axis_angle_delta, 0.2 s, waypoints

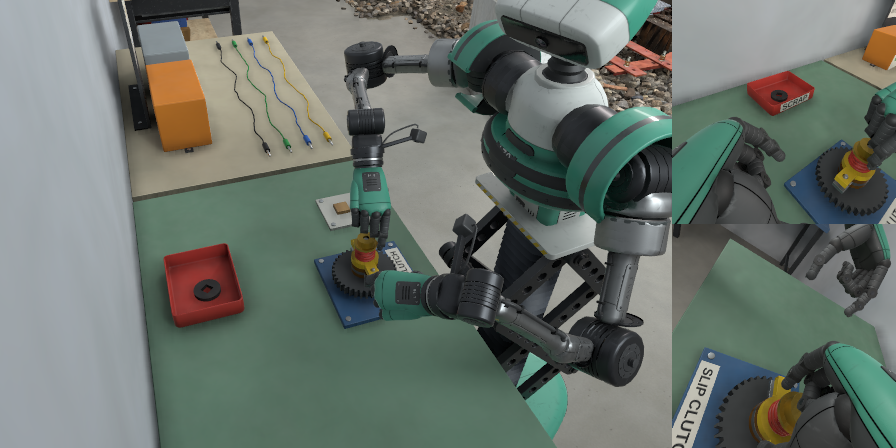R 365 -26 136, -4 -1 -100, 28 96 -2, 36, tips 15 11 124, 15 82 125, 6 44 74, -10 40 66, -21 39 59. L 416 154 180, -28 -61 -74, -91 42 0, 44, tips 15 -6 124, 15 -87 126, 6 -43 74, -10 -40 66, -22 -39 59. Base. Camera 743 728 869, -27 -71 -65, -94 35 1

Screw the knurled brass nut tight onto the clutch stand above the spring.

right position: 2.6 0.7 0.0; rotation: 0.73 -0.66 0.19 0.7; gripper: 3.6; thumb: -0.1 0.0 0.0; index: 0.0 0.0 0.0; middle: -0.1 0.0 -0.1; ring: 0.0 0.0 0.0; little: 0.0 0.0 -0.1
left position: 0.0 -0.1 0.0; rotation: 0.69 0.72 -0.01 0.3; thumb: 0.0 0.0 0.0; index: 0.0 0.0 0.0; middle: 0.0 0.0 0.0; ring: 0.0 0.0 0.0; little: 0.0 0.0 -0.2
base: 0.0 0.0 0.0
